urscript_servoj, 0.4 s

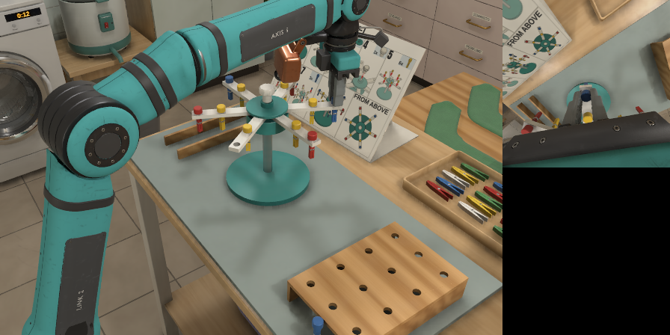R joints -24 14 74 0 92 -155, 734 298 225, 0 0 -100, -2 -100 0, 17. Camera 297 -625 807, 20 77 -61, 96 -27 -3
servoj([-0.4162, 0.2405, 1.2938, 0.0011, 1.5985, -2.7022])
rq_move(215)

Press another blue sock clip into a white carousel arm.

servoj([-0.4163, 0.2445, 1.2802, -0.0001, 1.6146, -2.7017])
rq_move(254)
